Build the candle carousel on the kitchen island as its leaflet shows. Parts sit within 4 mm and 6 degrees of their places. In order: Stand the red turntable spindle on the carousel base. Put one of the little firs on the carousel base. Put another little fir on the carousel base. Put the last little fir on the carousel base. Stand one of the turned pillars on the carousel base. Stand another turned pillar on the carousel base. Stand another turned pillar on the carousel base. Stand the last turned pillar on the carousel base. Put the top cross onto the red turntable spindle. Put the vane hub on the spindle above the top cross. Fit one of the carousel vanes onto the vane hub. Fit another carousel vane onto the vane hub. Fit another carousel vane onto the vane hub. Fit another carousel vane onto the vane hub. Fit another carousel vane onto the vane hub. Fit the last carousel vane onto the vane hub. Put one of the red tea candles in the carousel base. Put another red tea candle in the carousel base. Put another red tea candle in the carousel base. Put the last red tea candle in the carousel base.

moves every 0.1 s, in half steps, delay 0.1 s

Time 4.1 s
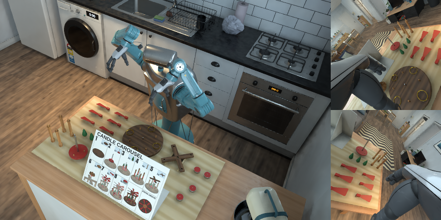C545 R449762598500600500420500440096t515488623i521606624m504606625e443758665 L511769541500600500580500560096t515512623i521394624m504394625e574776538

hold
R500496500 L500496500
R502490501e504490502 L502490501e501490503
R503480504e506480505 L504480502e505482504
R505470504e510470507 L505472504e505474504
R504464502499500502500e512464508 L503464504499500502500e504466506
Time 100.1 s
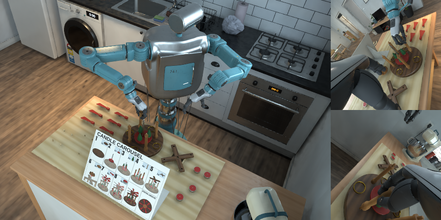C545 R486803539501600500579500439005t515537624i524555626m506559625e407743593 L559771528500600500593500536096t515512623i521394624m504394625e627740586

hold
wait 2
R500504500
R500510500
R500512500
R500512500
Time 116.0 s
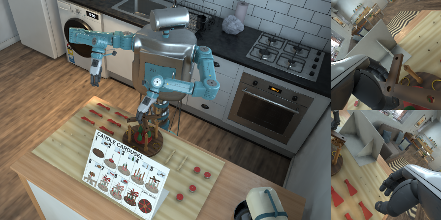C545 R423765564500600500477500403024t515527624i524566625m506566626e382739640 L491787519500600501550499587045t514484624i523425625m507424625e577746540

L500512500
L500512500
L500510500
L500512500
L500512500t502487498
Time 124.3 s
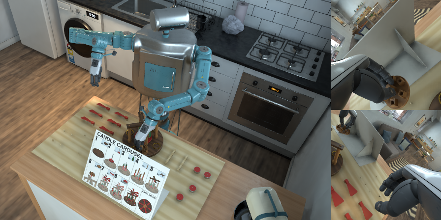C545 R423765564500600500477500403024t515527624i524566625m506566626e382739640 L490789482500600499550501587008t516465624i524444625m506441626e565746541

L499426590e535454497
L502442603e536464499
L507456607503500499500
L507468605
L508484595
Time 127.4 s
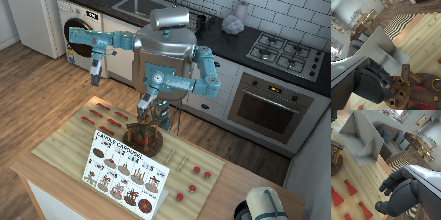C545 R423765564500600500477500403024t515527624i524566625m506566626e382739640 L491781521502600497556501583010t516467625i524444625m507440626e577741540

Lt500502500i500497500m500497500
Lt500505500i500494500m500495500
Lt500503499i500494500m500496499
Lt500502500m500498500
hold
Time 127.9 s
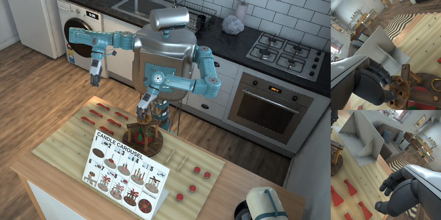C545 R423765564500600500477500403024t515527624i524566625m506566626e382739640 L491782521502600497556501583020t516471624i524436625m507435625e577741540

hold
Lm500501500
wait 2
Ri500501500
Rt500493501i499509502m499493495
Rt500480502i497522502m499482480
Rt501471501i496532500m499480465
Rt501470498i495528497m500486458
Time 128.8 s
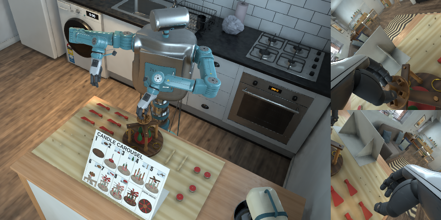C545 R423765564500600500477500403036t515516626i523581628m506553613e382739640 L491782521502600497556501583021t516471625i524436625m507435626e577741540

Rt501477496i496519496
Rt500487497i495509497m501499484
hold
Rm500500497
hold
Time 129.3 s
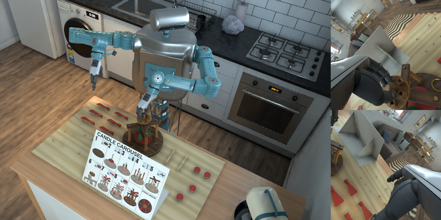C545 R423765564500600500477500403072t515488623i515606624m506544575e382739640 L491782521502600497556501583021t516471625i524436625m507435626e577741540

hold
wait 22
R496516494500502500500t500505501i500489502 L502480501
R493536488500506500500t500511501i500483502 L507460499500504500500
R486560482500508500500t500513501i500484501 L525454490500514500500
R483578476500510500500t500513500i500488500 L545458479500526500500
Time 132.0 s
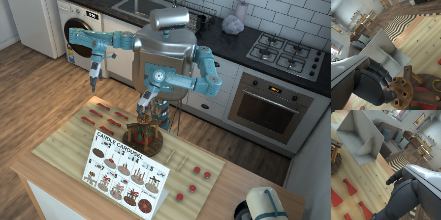C545 R421772562500600500474500403055t515498624i515590626m506544574e382741640 L493775520502600497559502581021t516471625i524436625m507435626e580739540

R480594473500514500500t500512500i500489500 L562470472502536501500
R481602471500516500500t500513500i500488500 L573480468502540501500
R480606473500516500500t500513500i500488500 L576488465502542501500
R479608474500514500500t500511500i500488500 L576492465502542501500
R478608476497514501500t500510500i500495500 L576498465503542499500
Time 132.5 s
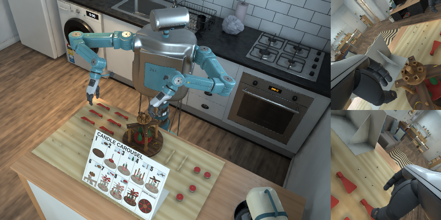C545 R416799555500600501462501408028t515516624i516573626m506544574e382748637 L511770512500600498583502555021t516471625i524436625m507435626e599741544

R480606477497516501500t500509500i500495500e506528474 L577500464501544498500e549510519
R482598478498514499500t500499500 L576502465501544498500
R485584480500512500500t500502500i500492499m500500499 L576502465502542501500
R489564486500510500500t500503500i500497500m501500500 L578502466503542499500
R494542490t500503499i500498499 L579504464501542498500
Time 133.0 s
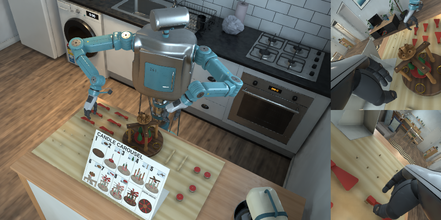C545 R412822549500600501451501413018t515522625i516566625m506543574e384755630 L532770503499600499598501520021t516471625i524436625m507435626e609744548

R495520496t500507499i500495499m500500499 L575504467501542498500
Rt499500500i500501500m499500500 L570504469501540498500
R500500500t500503500i500498500 L557502474501534498500
Rt500500501i499504501m500500501 L540502481499524497500
L522500491499514497500
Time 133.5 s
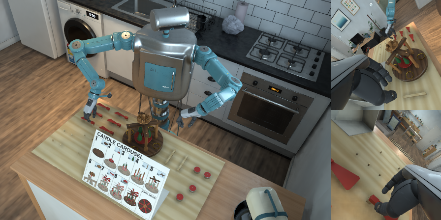C545 R411825549500600500450500413013t515526624i516565625m506543574e384756629 L548771496499600500599501488021t516471625i524436625m507435626e606745547

hold
L500500500500500500500
hold
hold
R500516500499502502500
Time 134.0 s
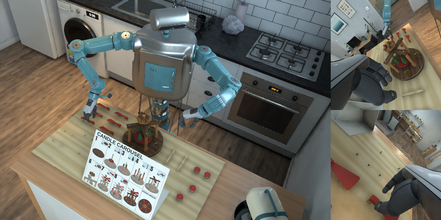C545 R411825549500600500450500413014t515526625i515567626m506543574e384756629 L549771496500600500599500486021t516471625i524436625m507435626e606745547

R502532501499504502500
R502536501
R500528500
R499516502
R500506500
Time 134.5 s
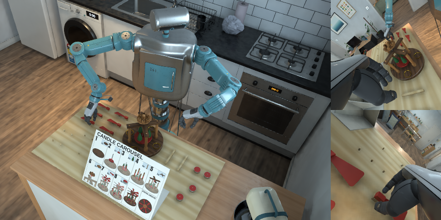C545 R411832549500600500449500414014t515526625i515567626m506543574e385759628 L549771496500600500599500486021t516471625i524436625m507435626e606745547

hold
R500500500
hold
Rt500507500i500494500
hold
Ri501494500
Rt500506500i501494500
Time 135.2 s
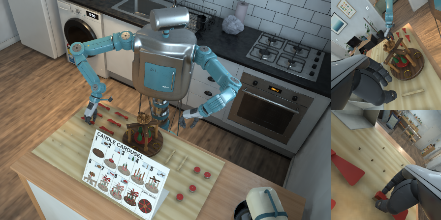C545 R412832549500600500449500414005t515533625i516562626m506543574e385759628 L549771496500600500599500486021t516471625i524436625m507435626e606745547

Rt500505500i501494500
Rt500506500i501494500
Rt500504499i500496499
Rt501508497i501493497m500500498
Rt501509496i501491496m500500497
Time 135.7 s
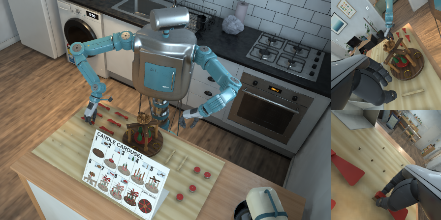C545 R411832549500600500449500414002t515535625i516559626m506544574e385759628 L549771496500600500599500486021t516471625i524436625m507435626e606745547

Rt501511497i502490497
Rm500500497
Rm500500497
hold
Ri501489497m500500497
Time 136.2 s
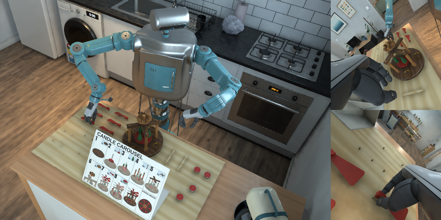C545 R411832549500600500449500414001t515536625i516559626m506544569e385759628 L549771496500600500599500486021t516471625i524436625m507435626e606745547

hold
R500498500m500500497
R500480500
R503458499m500500497
R515440492500492500500
R533430482500482500500
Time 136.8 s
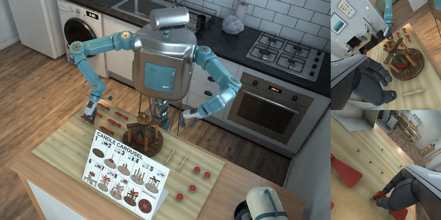C545 R412826549500600500449500414001t515535625i516558626m506544565e384757628 L549771496500600500599500486021t516471625i524436625m507435626e606745547

R554420470500472500500m500501498
R574418462500464500500e506474459
R585420456500460500500
R591422457501458498500
R592426455501458498500
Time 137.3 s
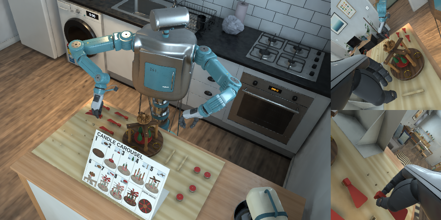C545 R429806540500600499477499403002t515535625i516558626m507545563e386751617 L549771496500600500599500486021t516471625i524436625m507435626e606744547

R593428453500458500500
R595430454500458500500
R597430455500458500500
R597432455500458500500
R595434454501460498500
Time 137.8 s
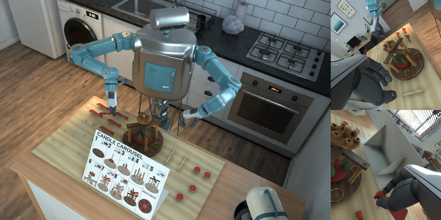C545 R454787528499600500515500401002t515535625i516558626m507545563e397744598 L549771496500600500599500486021t516471625i524436625m507435626e606744547

R597438455501460498500
R598444458498460499500
R591464463498464499500
R576488470498470499500
R547512480498482499500e534500474
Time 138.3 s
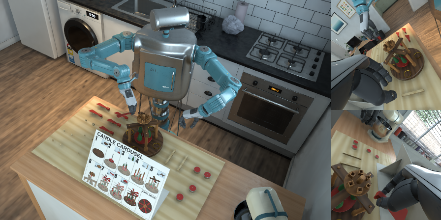C545 R479774517500600500548500412002t515535625i516558626m507545563e413740582 L549771496500600500599500486021t516471625i524436625m507435626e606744547

R522528491 L500500500
R505522498
R500510500
hold
hold
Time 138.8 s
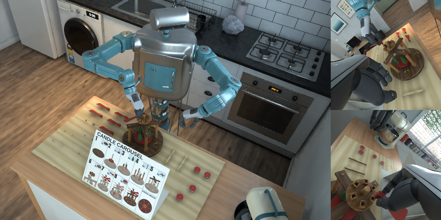C545 R484778515500600500553500415002t515535625i516558626m507545563e414741581 L549771496500600500599500486021t516471625i524436625m507435626e606744547

hold
R499502502498500499500
R500506504492502498500
R499510506489504499500
R499512506494502499500
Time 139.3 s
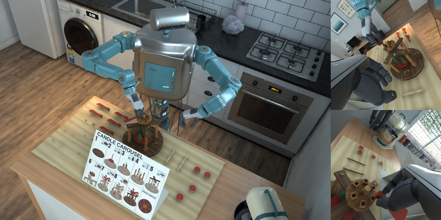C545 R484779516501600495551496414002t515535625i516558626m507545563e413742582 L549771496500600500599500486021t516471625i524436625m507435626e606744547

R499510502
R500510500
R502512501
R502512501
R500510500
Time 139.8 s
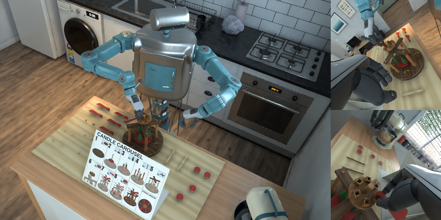C545 R484782516501600494551495414002t515535625i516558626m507545563e412743583 L549771496500600500599500486021t516471625i524436625m507435626e606744547

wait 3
Rt500506498i501494498
Rt500501500i500499500
Rt500499500i500501500
Rt500499500i500501500
Rt500498500i500502500
Rt500497500i499503500
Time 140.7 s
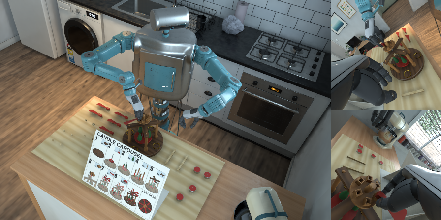C545 R483782516501600494551495414005t515533625i516560627m507545563e412744583 L549771496500600500599500486021t516471625i524436625m507435626e606744547

Rt500494499i499507499m500499503
Rt500496499i499504499m500498504
Ri500502499m500499507
hold
hold
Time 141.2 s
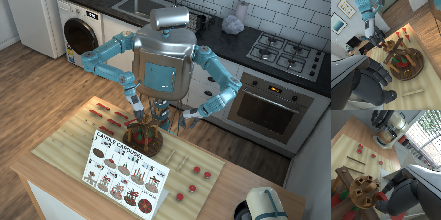C545 R484782516501600494551495414011t515529624i515565626m507543568e412744583 L549771496500600500599500486021t516471625i524436625m507435626e606744547

Rt500501500m500500502
Rm500500502
Rm500500502
Rm500500502
Rt500498500i500501500m500500502
R499484502t500497500i500502500m500500502
R496466503500502500500i500502500
R478462514500512500500
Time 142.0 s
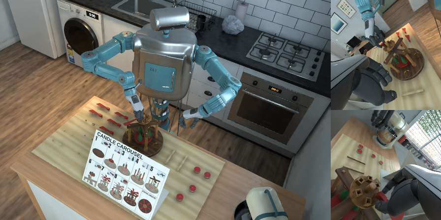C545 R483780516501600494551495414012t515528624i515566625m507543573e412742583 L549771496500600500599500486021t516471625i524436625m507435626e606744547

R457474530500524500500
R441498540502532501500
R436524545503538499500
R441548545503540499500
R449562542503540499500
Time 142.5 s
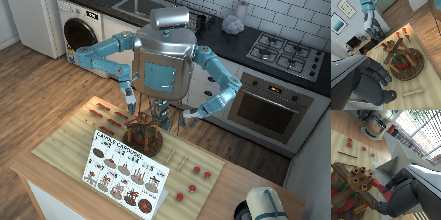C545 R471779525500600495528495404014t515527624i515567625m507543574e402742592 L549771496500600500599500486021t516471625i524436625m507435626e606744547

R456572541504540500500
R463578540504540500500
R468582540502540501500
R470582539502542501500
R471584537503542499500
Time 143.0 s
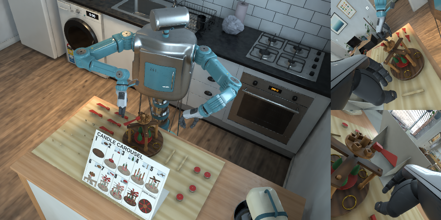C545 R459801537499600497487497401014t515527624i515567625m507543574e398752598 L549771496500600500599500486021t516471625i524436625m507435626e606744547

R474586536503540499500
R475584534503538499500
R478578532503538499500
R483564525501532498500
R488546516500522500500
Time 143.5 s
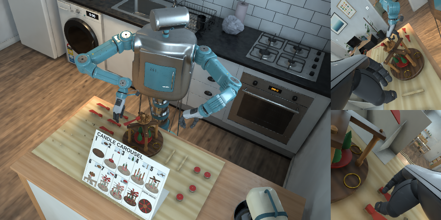C545 R454820545500600500457500410014t515527624i515567625m507543574e399764600 L549771496500600500599500486021t516471625i524436625m507435626e606744547

R493526510502512501500
R498510504
R500500500500500500500
hold
hold
R500516500
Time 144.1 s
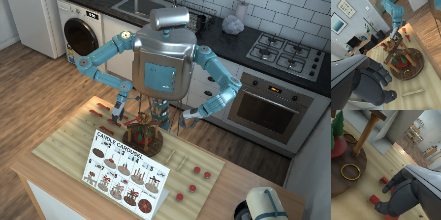C545 R452825547500600500450500413014t515527624i515567625m507543574e399766600 L549771496500600500599500486021t516471625i524436625m507435626e606744547

R498532499499502502500
R500536500
R500528500
R500516500
hold
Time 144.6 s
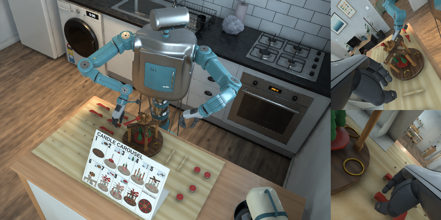C545 R452832547500600499449499414014t515527624i515567625m507543574e400769600 L549771496500600500599500486021t516471625i524436625m507435626e606744547

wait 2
Rt500506500i500495500
hold
Ri500495500
Rt500505500i500495500
Rt500504500i500495500
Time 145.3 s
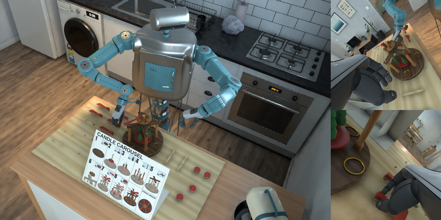C545 R452832547500600499449499414006t515532624i515562626m507543574e400769600 L549771496500600500599500486021t516471625i524436625m507435626e606744547

Rt501504500i501494500
Rt500501500i500498500
Rt501505498i501495498m500500499
Rt501509497i501492497m500500497
hold
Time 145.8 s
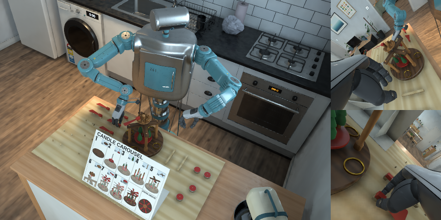C545 R452832547500600499449499414002t515534624i516558625m507543573e400769600 L549771496500600500599500486021t516471625i524436625m507435626e606744547

Ri501492498m500500497
Rm500500497
Rm500500497
Rm500500497
hold
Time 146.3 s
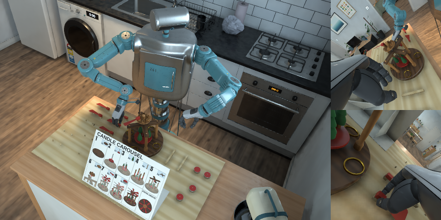C545 R452832547500600499449499414001t515535624i516558626m507544568e400769600 L549771496500600500599500486021t516471625i524436625m507435626e606744547

R500498500m500500497
R500482500
R500460500
R506440496m500500497
R513426491
R526410482
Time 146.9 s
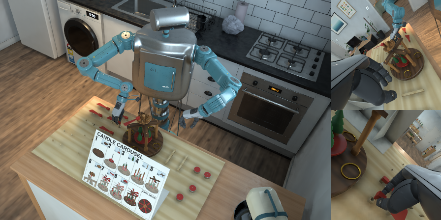C545 R453823546500600499449499414002t515535624i516558626m507544564e400764598 L549771496500600500599500486021t516471625i524436625m507435626e606744547

R538398476m500501499
R544392472503498499500e531446448
R548394470e537420445
R553398463e543402447
R557400459e554402452
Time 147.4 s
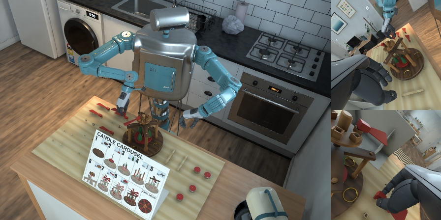C545 R464796540500600500450500413002t515535624i516558626m507545563e409747585 L549771496500600500599500486021t516471625i524436625m507435626e606745547

R564406455500498500500e562412459
R565418451e572430461
R563440450e566454467
R555466455
R536498471
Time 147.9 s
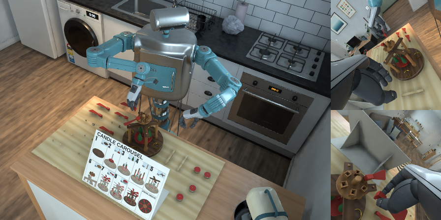C545 R480775527500600501451501413002t515535624i516558626m507545563e426731576 L549771496500600500599500486021t516471625i524436625m507435626e606744547

R516520485
R504520497
R500510500
hold
hold
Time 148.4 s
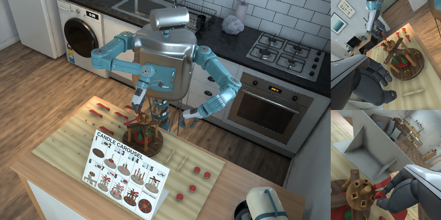C545 R483778525500600500451500413002t515535624i516558626m507545563e428732575 L549771496500600500599500486021t516471625i524436625m507435626e606744547

hold
R500502500498500504500
R500506500494502508500
R502508501492502507500
R502510501
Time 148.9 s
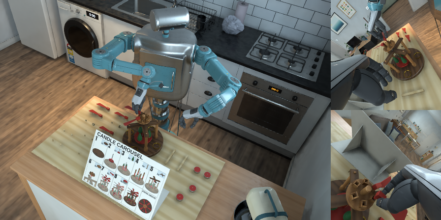C545 R483779525496600497450495413002t515535624i516558626m507545563e429732574 L549771496500600500599500486021t516471625i524436625m507435626e606744547

R500512500499500502500
R500512500
R500512500
R500512500
R500508500
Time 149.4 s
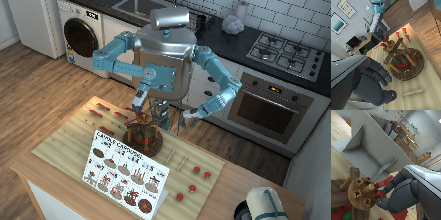C545 R483782525495600496450495413002t515535624i516558626m507545563e429734574 L549771496500600500599500486021t516471625i524436625m507435626e606744547

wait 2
Rt500504499i501496499
Rt500499500i500499500
Ri500501500
Rt500498500i500502500
Rt500498500i499502500
Rt500497500i499503500
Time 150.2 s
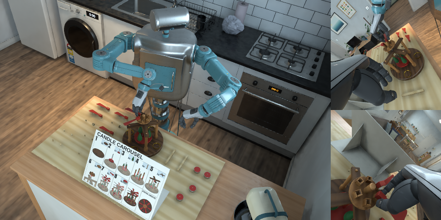C545 R484783525496600496450495413005t515532624i516560626m507545563e429734574 L549771496500600500599500486021t516471625i524436625m507435626e606745547

Rt500496500i499505500m500499504
Rt501498500i500504499
Rt500499500m499499508
hold
hold
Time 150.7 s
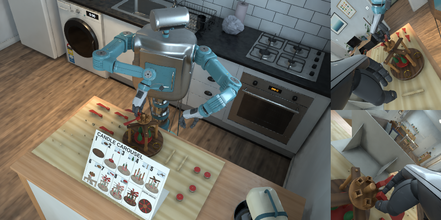C545 R484783525496600496450495413010t515529624i515565625m506543570e429734574 L549771496500600500599500486021t516471625i524436625m507435626e606744547

Rm500500502
Ri500499500m500500502
Rm500500502
Rm500500502
hold
R500488500
R500472500
R499458502501500498500e500466504
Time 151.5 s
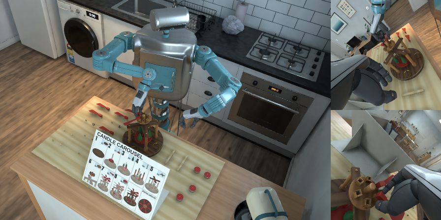C545 R484781525496600496450495413010t515529624i516564625m506543574e429732574 L549771496500600500599500486021t516471625i524436625m507435626e606744547

R497452501504500497500e498458510
R498458499505500494500e498462510
R501470498505500494500e497478507
R501484498503500495500e496494503 Le504490502
hold
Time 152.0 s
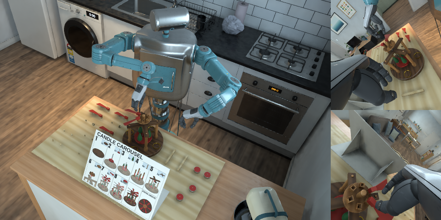C545 R484771525500600500450500413010t515529624i516564625m506543574e429725576 L549771496500600500599500486021t516471625i524436625m507435626e606744547

hold
hold
hold
R500496500 L500496500e495506497
R499484502e503482504 L500484500e488506497
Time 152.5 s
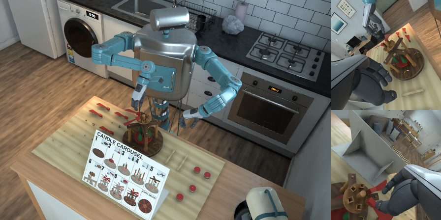C545 R484771525500600500450500413010t515529624i516564625m506543574e429725576 L549771496500600500599500486021t516471625i524436625m507435626e606744547

R499470502e504464506 L500470500e483496499
R499456502e505450509 L500456500e480482499
R500446500e506444510 L499446502e479472499
R500452500e506452507 L499452502e482472500
R500456500e504456506 L500458500e486470502
